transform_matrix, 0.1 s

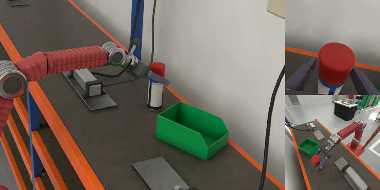R 808 70 133, 83 8 -55, 10 -100 1, 84. Camera -71 -1442 964, 41 78 -46, 90 -44 6
matrix: 0.544 0.095 0.833 0.808 0.059 -0.995 0.075 0.070 0.837 0.008 -0.548 0.133; gripper: 0.084

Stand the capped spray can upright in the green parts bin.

matrix: 0.508 0.095 0.856 0.811 0.056 -0.995 0.077 0.071 0.860 0.009 -0.511 0.114
